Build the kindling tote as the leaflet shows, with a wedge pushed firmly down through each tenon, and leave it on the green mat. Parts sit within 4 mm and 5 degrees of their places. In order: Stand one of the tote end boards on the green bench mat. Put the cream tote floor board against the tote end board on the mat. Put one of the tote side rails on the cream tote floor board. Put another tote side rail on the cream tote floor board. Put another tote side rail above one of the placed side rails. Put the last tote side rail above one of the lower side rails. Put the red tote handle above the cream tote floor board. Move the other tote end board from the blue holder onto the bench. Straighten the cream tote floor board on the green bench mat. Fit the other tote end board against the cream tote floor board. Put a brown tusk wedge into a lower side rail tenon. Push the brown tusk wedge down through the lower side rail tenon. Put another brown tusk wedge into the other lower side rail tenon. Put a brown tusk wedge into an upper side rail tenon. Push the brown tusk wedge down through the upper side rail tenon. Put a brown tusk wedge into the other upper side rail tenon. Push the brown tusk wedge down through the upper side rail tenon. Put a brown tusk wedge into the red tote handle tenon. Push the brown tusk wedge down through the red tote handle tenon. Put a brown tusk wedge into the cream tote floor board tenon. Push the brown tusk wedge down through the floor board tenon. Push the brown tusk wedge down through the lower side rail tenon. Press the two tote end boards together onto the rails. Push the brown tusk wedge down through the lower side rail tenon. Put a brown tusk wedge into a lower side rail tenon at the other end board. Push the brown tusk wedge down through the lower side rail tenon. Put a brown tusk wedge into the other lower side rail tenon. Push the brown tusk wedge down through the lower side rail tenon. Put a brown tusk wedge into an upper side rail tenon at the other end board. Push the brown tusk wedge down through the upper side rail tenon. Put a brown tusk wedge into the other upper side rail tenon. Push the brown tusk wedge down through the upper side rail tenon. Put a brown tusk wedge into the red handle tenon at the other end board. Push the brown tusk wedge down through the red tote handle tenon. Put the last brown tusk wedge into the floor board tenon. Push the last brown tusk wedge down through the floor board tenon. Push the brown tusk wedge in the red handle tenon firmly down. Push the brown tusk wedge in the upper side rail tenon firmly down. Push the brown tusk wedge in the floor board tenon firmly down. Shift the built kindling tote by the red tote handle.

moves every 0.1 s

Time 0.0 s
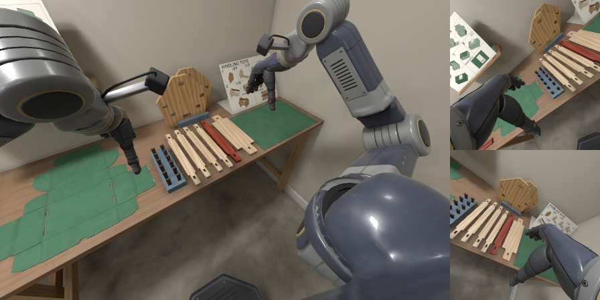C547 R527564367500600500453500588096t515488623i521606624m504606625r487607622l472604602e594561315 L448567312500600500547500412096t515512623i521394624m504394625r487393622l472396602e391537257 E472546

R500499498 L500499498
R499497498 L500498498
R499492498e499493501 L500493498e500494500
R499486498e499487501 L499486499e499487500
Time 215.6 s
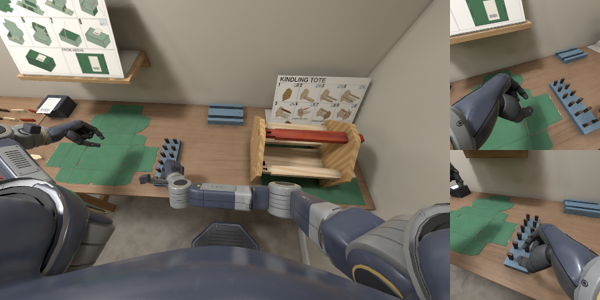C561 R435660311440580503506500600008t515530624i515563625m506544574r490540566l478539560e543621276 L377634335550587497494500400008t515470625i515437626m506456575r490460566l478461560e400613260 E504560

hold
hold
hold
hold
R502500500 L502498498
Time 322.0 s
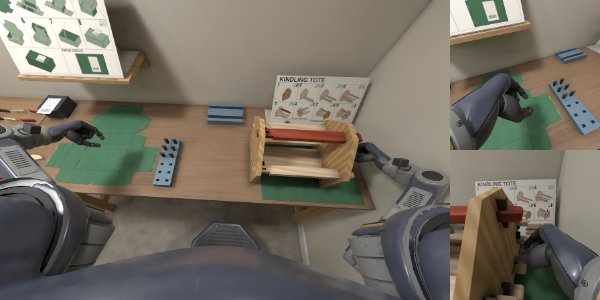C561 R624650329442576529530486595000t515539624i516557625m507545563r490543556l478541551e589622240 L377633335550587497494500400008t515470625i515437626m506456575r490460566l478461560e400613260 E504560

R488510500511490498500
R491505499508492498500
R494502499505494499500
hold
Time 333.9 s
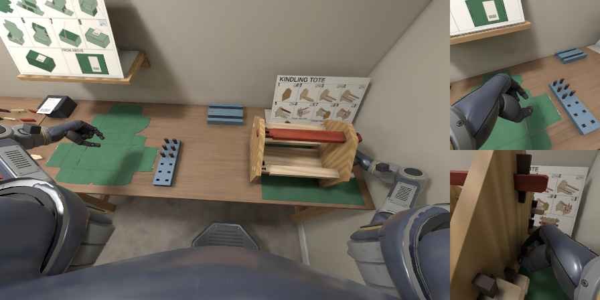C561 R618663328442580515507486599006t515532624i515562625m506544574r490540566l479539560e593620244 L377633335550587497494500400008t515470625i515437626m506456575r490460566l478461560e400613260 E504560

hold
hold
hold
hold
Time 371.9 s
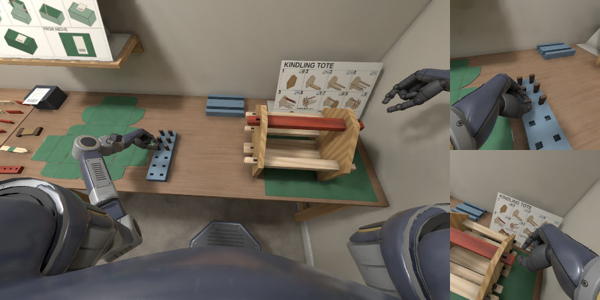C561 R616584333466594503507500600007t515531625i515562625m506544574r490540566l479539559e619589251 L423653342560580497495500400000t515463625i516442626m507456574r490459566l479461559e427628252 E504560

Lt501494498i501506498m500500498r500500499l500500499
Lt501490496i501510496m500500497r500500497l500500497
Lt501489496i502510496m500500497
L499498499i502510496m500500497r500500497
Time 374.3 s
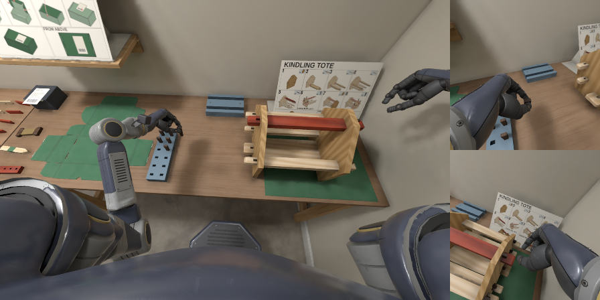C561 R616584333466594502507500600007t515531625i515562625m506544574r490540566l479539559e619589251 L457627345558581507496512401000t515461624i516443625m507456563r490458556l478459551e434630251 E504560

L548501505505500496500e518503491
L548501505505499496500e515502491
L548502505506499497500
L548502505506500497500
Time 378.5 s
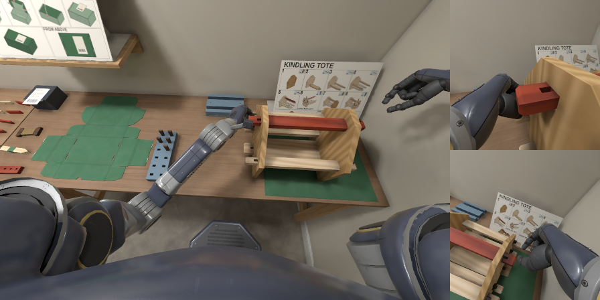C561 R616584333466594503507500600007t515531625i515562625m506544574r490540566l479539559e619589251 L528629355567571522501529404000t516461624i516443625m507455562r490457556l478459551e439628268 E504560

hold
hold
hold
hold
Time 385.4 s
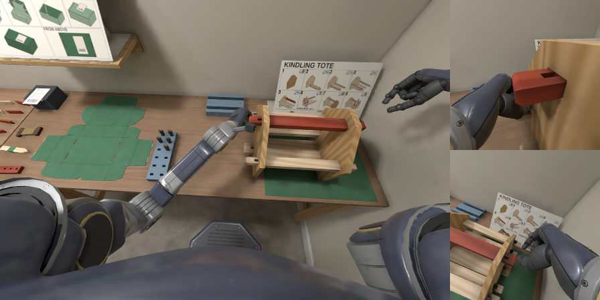C561 R616584333466594503507500600007t515531625i515562625m506544574r490540566l479539559e619589251 L529634357565573522500530404000t515462624i516444625m507455562r490457556l478459551e440628269 E504560

hold
hold
hold
hold
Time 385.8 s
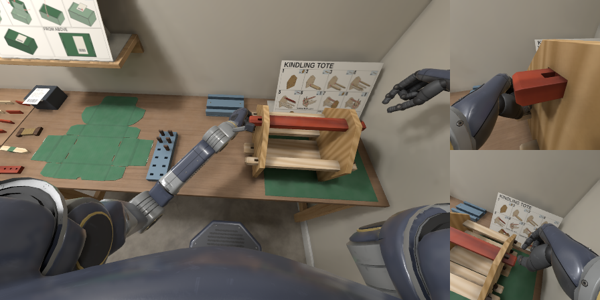C561 R616584333466594503507500600007t515531625i515562625m506544574r490540566l479539559e619589251 L529634357565573522500530404000t516462624i516444625m507455562r490457556l478459551e440628269 E504560

hold
hold
hold
hold
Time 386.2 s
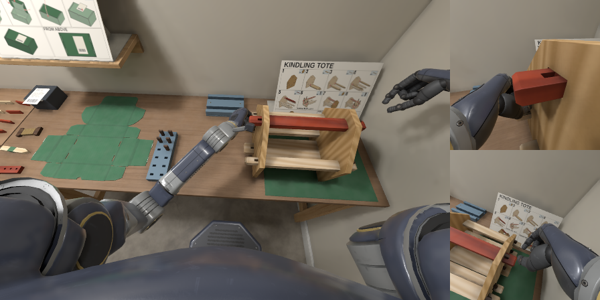C561 R616584333466594503507500600007t515531625i515562625m506544574r490540566l479539559e619589251 L529634357565573522500530404000t516462624i516444625m507455562r490457556l478459551e440628269 E504560

hold
hold
hold
hold
hold
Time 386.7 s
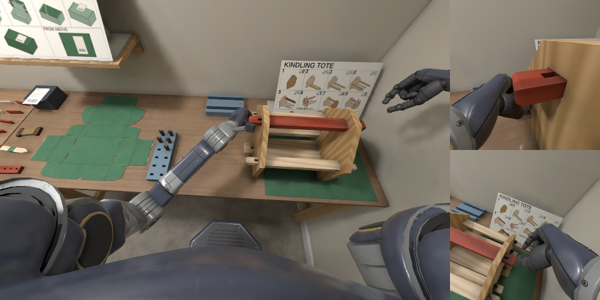C561 R616584333466594503507500600007t515531625i515562625m506544574r490540566l479539559e619589251 L529634357565573522500530404000t516462624i516444625m507455562r490457556l478459551e440628269 E504560

hold
hold
hold
hold
L500500499
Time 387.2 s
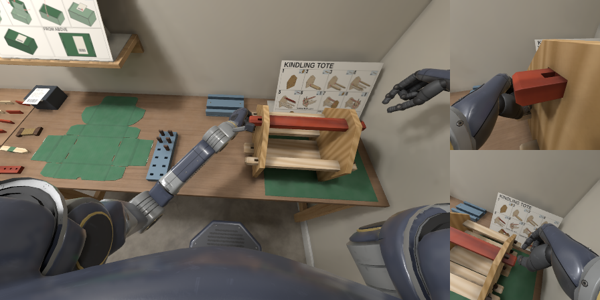C561 R616584333466594503507500600007t515531625i515562625m506544574r490540566l479539559e619589251 L529634357565573522500530405000t516462624i516444625m507455562r490457556l478459551e440628269 E504560

hold
hold
hold
hold
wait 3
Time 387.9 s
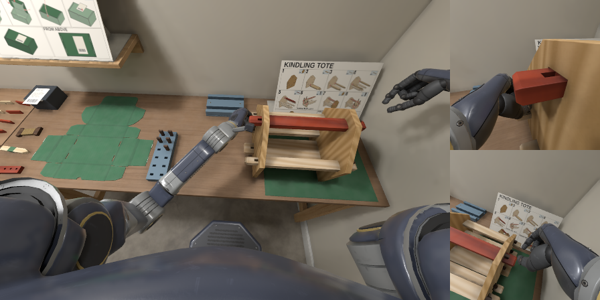C561 R616584333466594503507500600007t515531625i515562625m506544574r490540566l479539559e619589251 L529634357565573523500530405000t516462624i516444625m507455562r490457556l478459551e440628269 E504560

hold
hold
hold
hold
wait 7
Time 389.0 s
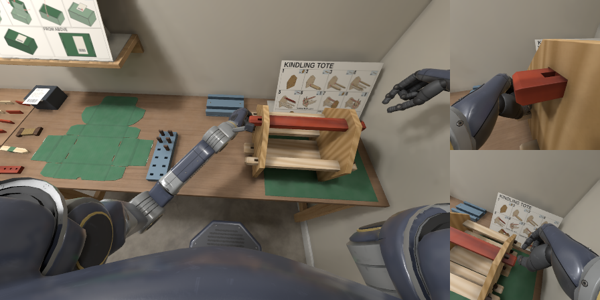C561 R616584333466594503507500600007t515531625i515562625m506544574r490540566l479539559e619589251 L529634357565572523500530405000t516462624i516444625m507455562r490457556l478459551e440628269 E504560

hold
hold
hold
hold
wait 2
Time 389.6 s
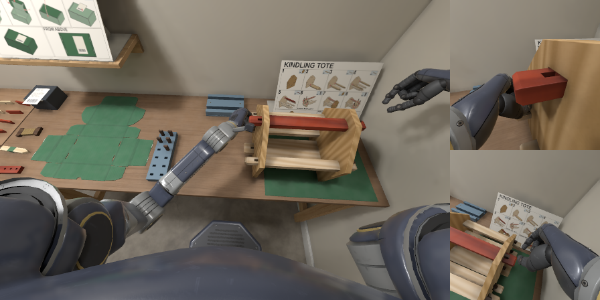C561 R616584333466594503507500600007t515531625i515562625m506544574r490540566l479539559e619589251 L529634357565572523500530405000t516462624i516444625m507455562r490457556l478459551e440628269 E504560

hold
hold
hold
hold
hold
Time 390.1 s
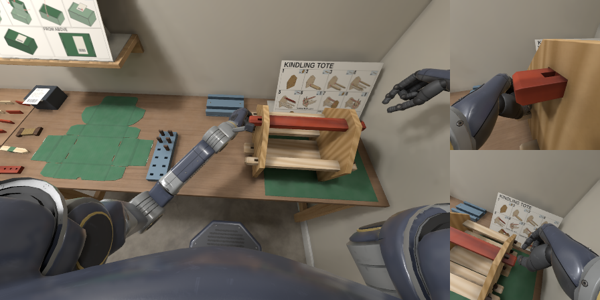C561 R616584333466594503507500600007t515531625i515562625m506544574r490540566l479539559e619589251 L529634357565572523500530405000t516462624i516444625m507455562r490457556l478459551e440628269 E504560

hold
hold
hold
hold
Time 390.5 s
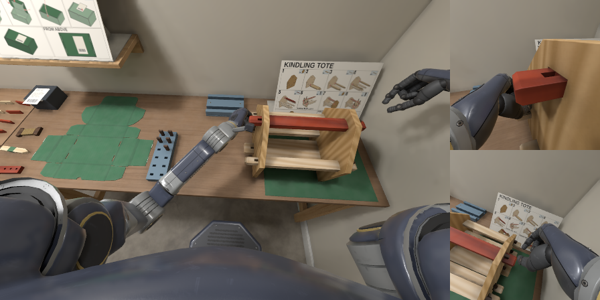C561 R616584333466594503507500600007t515531625i515562625m506544574r490540566l479539559e619589251 L529634357565572523500530405000t516462624i516444625m507455562r490457556l478459551e440628269 E504560

hold
hold
hold
hold
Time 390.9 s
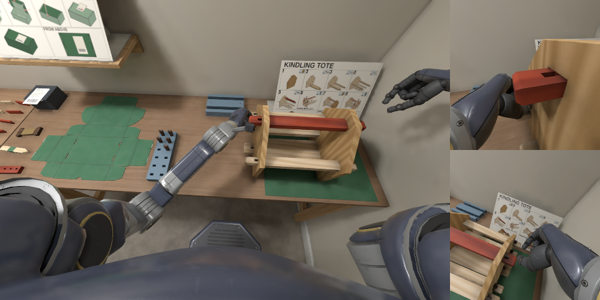C561 R616584333466594503507500600007t515531625i515562625m506544574r490540566l479539559e619589251 L529634357565572523500530405000t516462624i516444625m507455562r490457556l478459551e440628269 E504560

hold
hold
hold
hold
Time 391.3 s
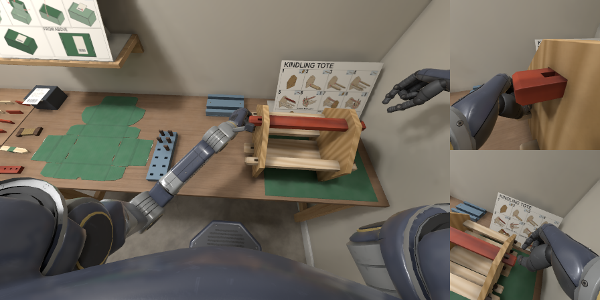C561 R616584333466594503507500600007t515531625i515562625m506544574r490540566l479539559e619589251 L529634357565572523500530405000t516462624i516444625m507455562r490457556l478459551e440628269 E504560

hold
hold
hold
hold
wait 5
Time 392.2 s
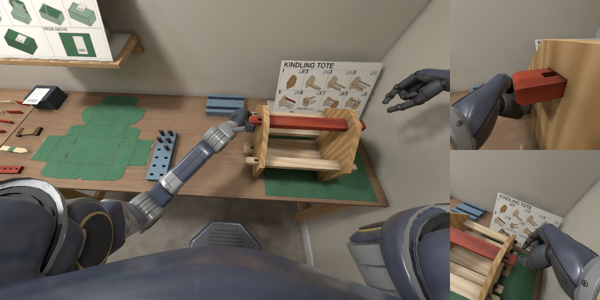C561 R616584333466594503507500600007t515531625i515562625m506544574r490540566l479539559e619589251 L529634357565572523500530405000t516462624i516444625m507455562r490457556l478459551e440628269 E504560

hold
hold
hold
hold
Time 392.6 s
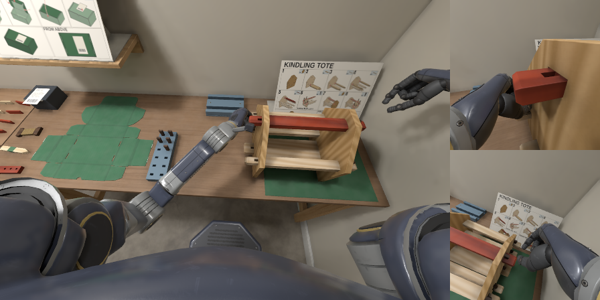C561 R616584333466594503507500600007t515531625i515562625m506544574r490540566l479539559e619589251 L529634357565572523500530405000t516462624i516444625m507455562r490457556l478459551e440628269 E504560

hold
hold
hold
hold
hold
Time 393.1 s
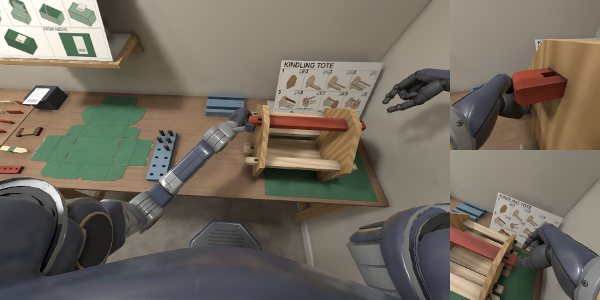C561 R616584333466594503507500600007t515531625i515562625m506544574r490540566l479539559e619589251 L529634357565572523500530405000t516462624i516444625m507455562r490457556l478459551e440628269 E504560

hold
hold
Lt502491497
Lt502492497
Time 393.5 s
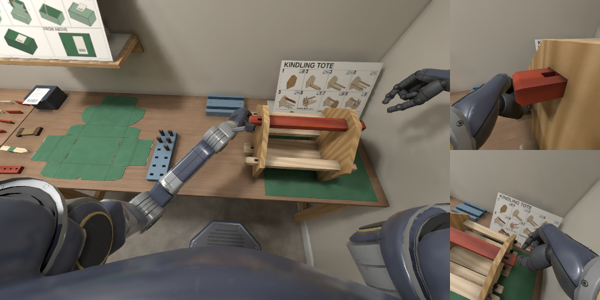C561 R616584333466594503507500600007t515531625i515562625m506544574r490540566l479539559e619589251 L529634357565572523500530405000t516462624i516444625m507455562r490457556l478459551e440628269 E504560

Lt501496499i501505498
L500500498t500501500i500499500
L500500496t500502500i500498500
L500499495t501504500i500498500
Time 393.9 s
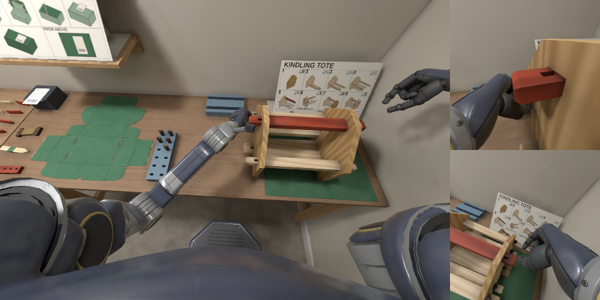C561 R616584333466594502507500600007t515531625i515562625m506544574r490540566l479539559e619589251 L529635357565572523500530405000t515462624i516441625m507455562r490457556l478459551e440628268 E504560

L499497495502501501500t501505500i500497499
L498493495503503502500
L497493495503503503500t502504501i500499500
L497495495503503503500
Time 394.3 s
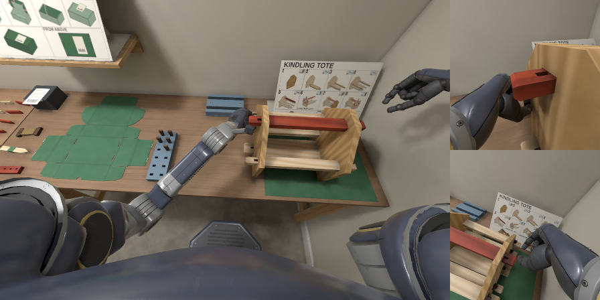C561 R616584333466594503507500600007t515531625i515562625m506544574r490540566l479539559e619589251 L528633355564574523496533406005t516467624i516438625m507455562r490457556l478459551e439628267 E504560

L498502496502503502500t500502500m500500502r500501502l500501502
L498509499i499500500m500502503r500500503
L498511500m500502504r500500503
L499510499t499500500i499499500m500500503r500500504l501502503
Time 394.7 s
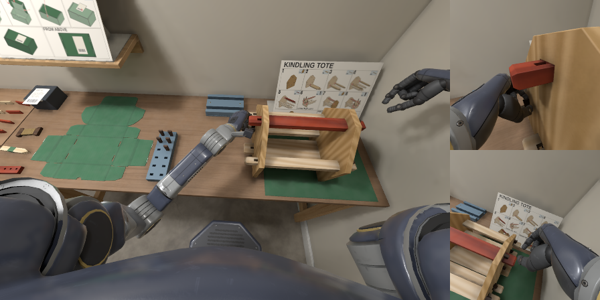C561 R616584333466594503507500600007t515531625i515562625m506544574r490540566l479539559e619589251 L528636354563574523493534406006t516469624i515439625m507457565r490458559l478460553e438629265 E504560

L499508499m499500507r500500504l501501506
L499505499
L499506500r500500502
L499505500m500500502
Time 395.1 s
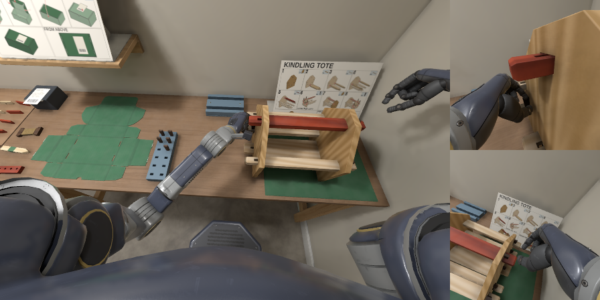C561 R616584333466594503507500600007t515531625i515562625m506544574r490540566l479539559e619589251 L528637355563574523493535407006t515469624i516437625m506457572r490458563l479461559e439629265 E504560

Lr500501501
Lm500500501
Lr500501501
Lr500501501
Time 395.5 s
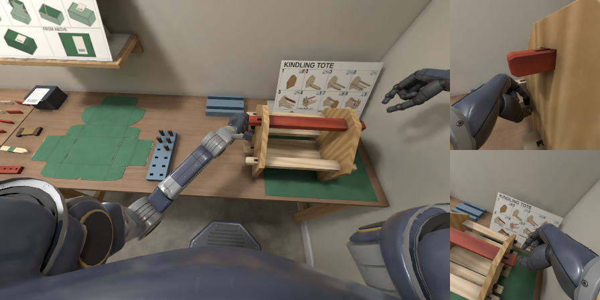C561 R616584333466594502507500600007t515531625i515562625m506544574r490540566l479539559e619589251 L528639354563574523493534406006t515469624i515437625m506457573r490459564l479461559e439629264 E504560

hold
L498498498m500500501r500501501
L498498499
Lr500500501
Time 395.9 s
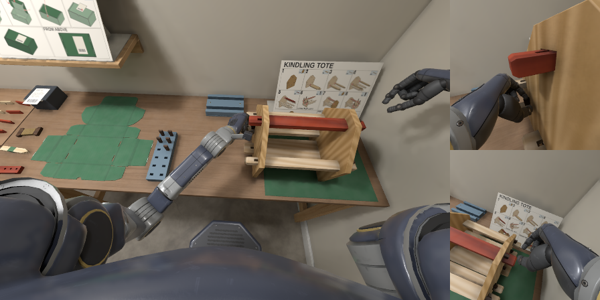C561 R616584333466594503507500600007t515531625i515562625m506544574r490540566l479539559e619589251 L528638354563574523493534406006t515469624i515438625m506457573r490460565l479461559e439629264 E504560

hold
Ll500500501
hold
L498498499t500501500i500499500
L498496499
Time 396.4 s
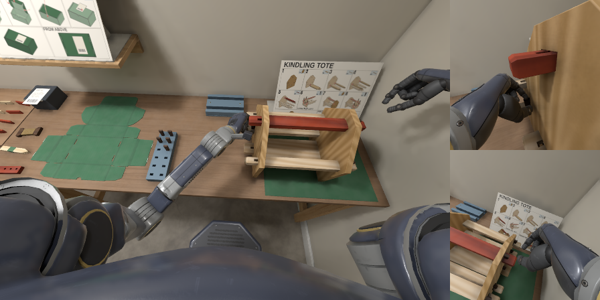C561 R616584333466594503507500600007t515531625i515562625m506544574r490540566l479539559e619589251 L528638354563574523493534406006t515469624i515437625m506457574r490460566l479461560e439629264 E504560

L497495499
L492493498500501499500
L484492498499501499500
L474495497498502500500e490501491
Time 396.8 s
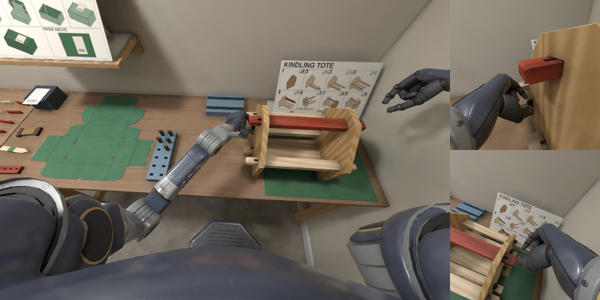C561 R616584333466594502507500600007t515531625i515562625m506544574r490540566l479539559e619589251 L525636354563574522493534406008t515469624i515437625m506457574r490460566l479461560e437629263 E504560

L466498496497502500500e490502486
L459499495496501500500e494503480
L455501494496500501500e499503477
L452502494496500502500e505503478
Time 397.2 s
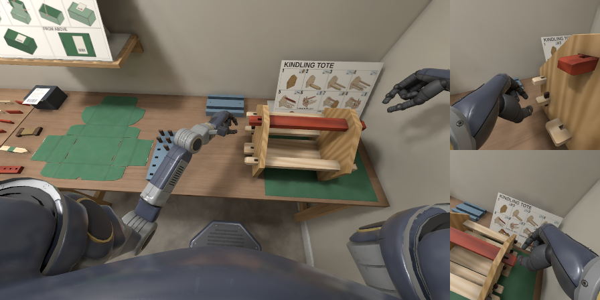C561 R616584333466594502507500600007t515531625i515562625m506544574r490540566l479539559e619589251 L507635352563575517491529405008t515470624i515437625m506457574r490460566l479461560e435630254 E504560

L451502493495500502500e508502481
L451503493494499503500
L450504493494499503500
L450505493494499503500
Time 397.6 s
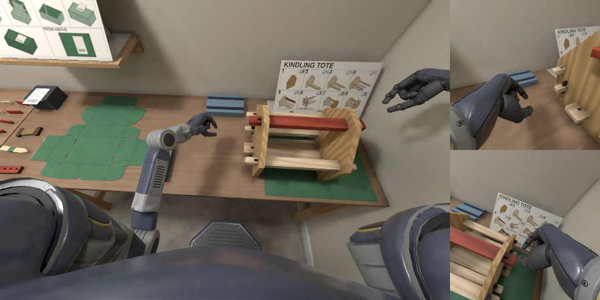C561 R616584333466594503507500600007t515531625i515562625m506544574r490540566l479539559e619589251 L486636349561579512491521403008t515470624i515437625m506457574r490460566l479461560e440631246 E504560

L449505493494499503500
L449504493495499503500
L450504493495499503500
L450504493494499503500
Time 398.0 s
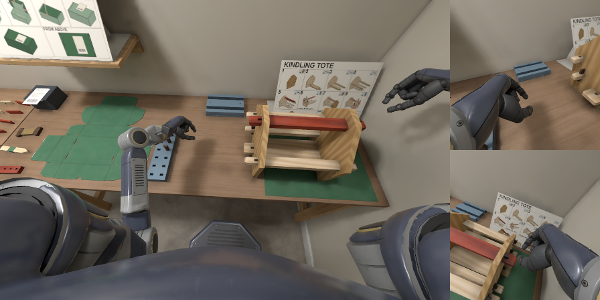C561 R616584333466594502507500600007t515531625i515562625m506544574r490540566l479539559e619589251 L466638347557582508492515401008t515470624i515437625m506457574r490460566l479461560e439631246 E504560

L450505493494499503500
L451505493495499502500e478496504
L452505492495499502500
L453506492495499503500
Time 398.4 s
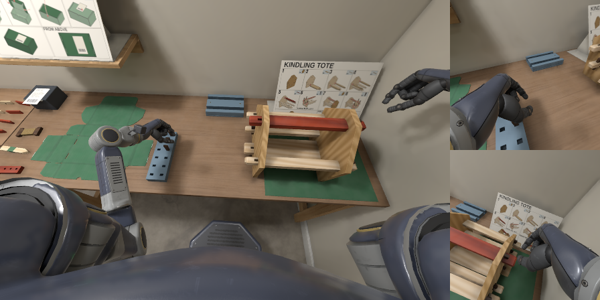C561 R616584333466594502507500600007t515531625i515562625m506544574r490540566l479539559e619589251 L445640344554584502494506400008t515470624i515437625m506457574r490460566l479461560e430630248 E504560

L458506494496499502500
L470504495497500501500
L482503497498500501500
L492501498
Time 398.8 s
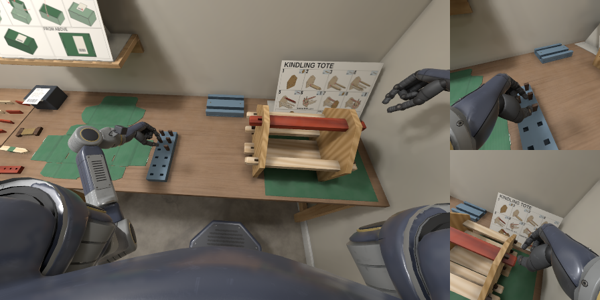C561 R616584333466594503507500600007t515531625i515562625m506544574r490540566l479539559e619589251 L428643341552585497495500400008t515470624i515437625m506457574r490460566l479461560e424628249 E504560

hold
hold
hold
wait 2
L500501500
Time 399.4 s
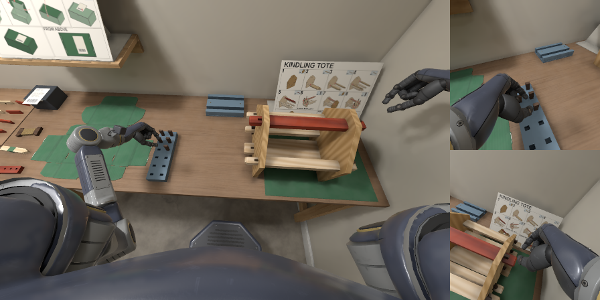C561 R616584333466594503507500600007t515531625i515562625m506544574r490540566l479539559e619589251 L428643341552586497495500400008t515470624i515437625m506457574r490460566l479461560e424628250 E504560

hold
hold
L501503499
L503506498
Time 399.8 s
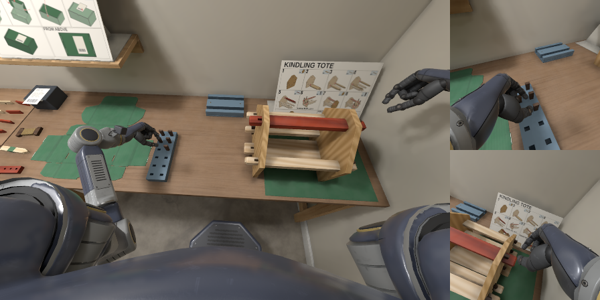C561 R616584333466594503507500600007t515531625i515562625m506544574r490540566l479539559e619589251 L428644341552586497495500400008t515470624i515437625m506457574r490460566l479461560e424628249 E504560

L506510498
L508514499
L509515499
L509515498
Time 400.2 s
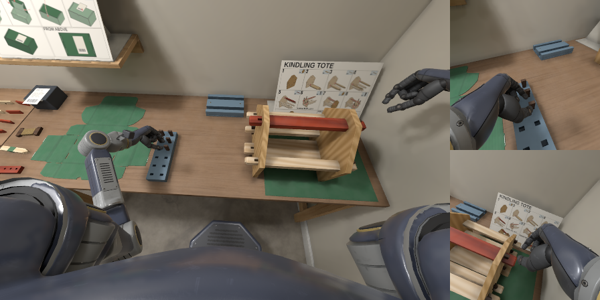C561 R616584333466594503507500600007t515531625i515562625m506544574r490540566l479539559e619589251 L432650341552585497495500400008t515470624i515437625m506457574r490460566l479461560e429629248 E504560

L506511498
L503507499
L501503499
hold
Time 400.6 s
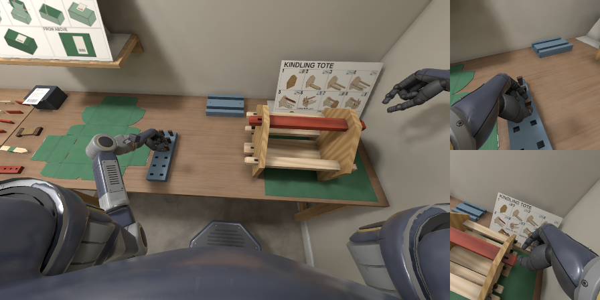C561 R616584333466594503507500600007t515531625i515562625m506544574r490540566l479539559e619589251 L434653341552585497495500400008t515470624i515437625m506457574r490460566l479461560e432630247 E504560

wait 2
Lt500497500i500503500
Lt500496500i500504500
Lt500496500i500504500
Lt500496500i501504500
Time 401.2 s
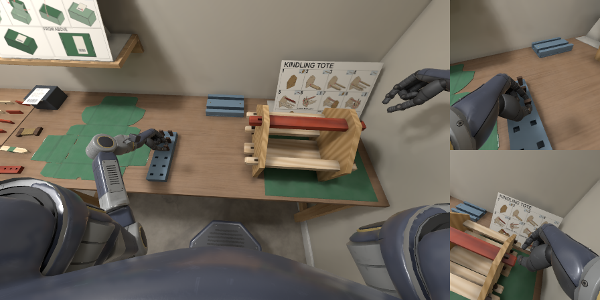C561 R616584333466594503507500600007t515531625i515562625m506544574r490540566l479539559e619589251 L434653341552586497495500400002t515466624i516441625m506457574r490460566l479461560e432630247 E504560

Lt500497500i501504500
Lt500497500i501504500
Lt500496500i500505500
Lt500498499i500502499
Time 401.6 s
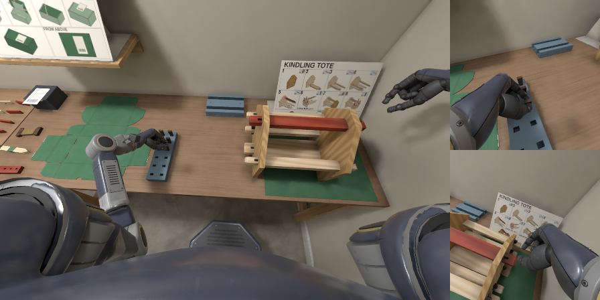C561 R616584333466594503507500600007t515531625i515562625m506544574r490540566l479539559e619589251 L434653341552586497495500400000t515464625i516443626m506457574r490460566l479461560e432630247 E504560

Lt500494498i500506498m500500498r500500498l500500498
Lt501490496i502510496m500500497r500500497l501500497
Li502510496m500500497
L500498499t501489497i502511496m500500497r500500497l501499497
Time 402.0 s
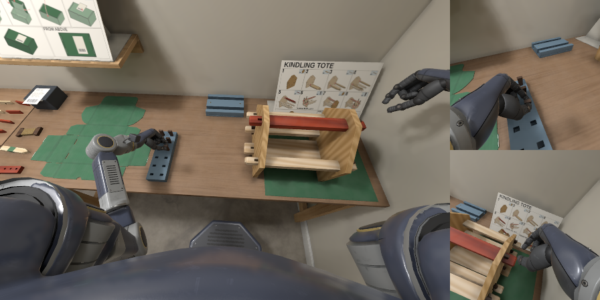C561 R616584333466594502507500600007t515531625i515562625m506544574r490540566l479539559e619589251 L434653341552586497495500400000t515463624i517444625m506457571r490460563l479461557e432630247 E504560

L500495499m500500497r500500497
L499490499m500500497l500500498
L499484499m500500497r500500497l500500498
L499478499e487497502
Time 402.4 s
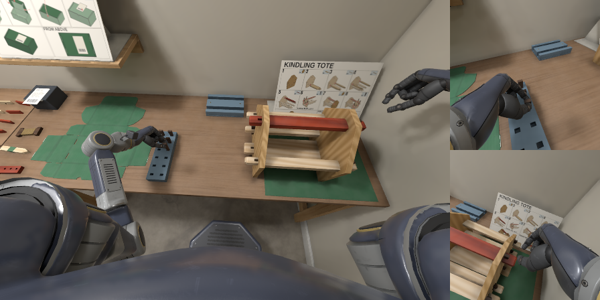C561 R616584333466594503507500600007t515531625i515562625m506544574r490540566l479539559e619589251 L434648341552586497495500400000t515462624i516444625m506456567r490460560l479460554e430629248 E504560

L499475499m500500497r500499497l500499498
L499479499
L500485499500500500500m500500497r500499498l500499498
L500492499
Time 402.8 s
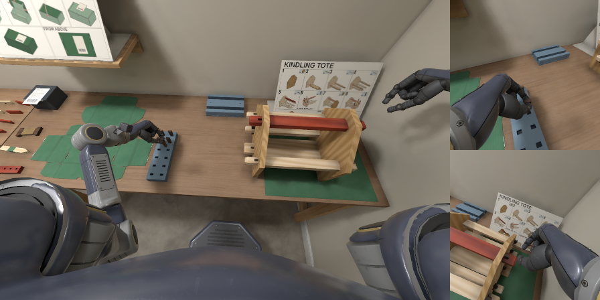C561 R616584333466594503507500600007t515531625i515562625m506544574r490540566l479539559e619589251 L434640341551586497495500400000t515462624i516444625m506456564r490459557l478459552e426628249 E504560

hold
Lm500499499r499499499
hold
L501500499
L506499498
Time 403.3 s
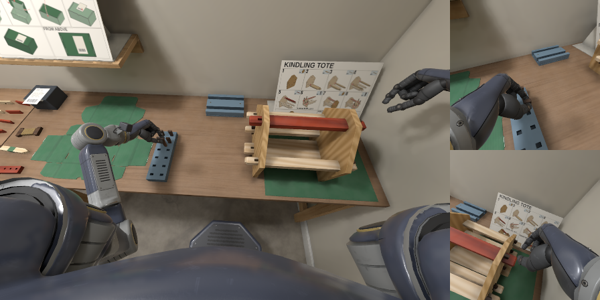C561 R616584333466594503507500600007t515531625i515562625m506544574r490540566l479539559e619589251 L434639341552586497495500400000t515462624i516444625m507455563r490458556l478459551e425628249 E504560

L515497496499500500500
L528495493497499499500
L539494491496499499500
L545494491496500499500
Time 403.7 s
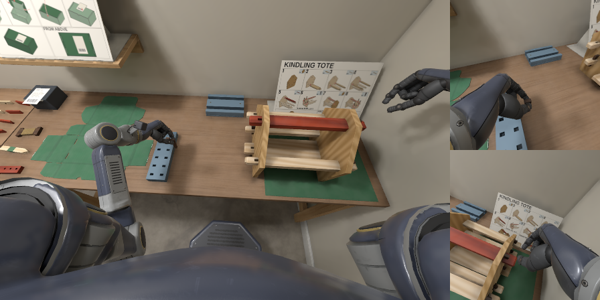C561 R616584333466594502507500600007t515531625i515562625m506544574r490540566l479539559e619589251 L446638338552585494496496400000t515462624i516444625m507455563r490458556l478459551e431630248 E504560

L548493490496500499500
L548493490496499499500
L547493490496499499500
L547493490496499498500e500500502
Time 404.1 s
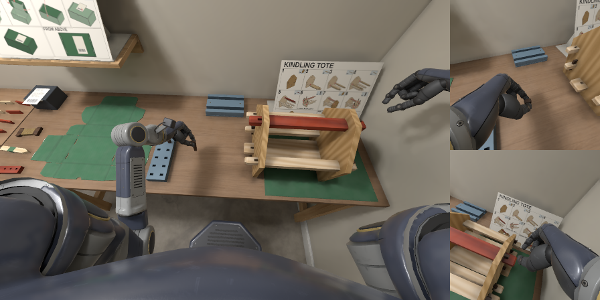C561 R616584333466594503507500600007t515531625i515562625m506544574r490540566l479539559e619589251 L470634334554584489497489401000t515462624i516444625m507455563r490458556l478459551e437631248 E504560

L547494490496499498500
L547494491496499499500
L548494490496500499500
L547494490496500498500
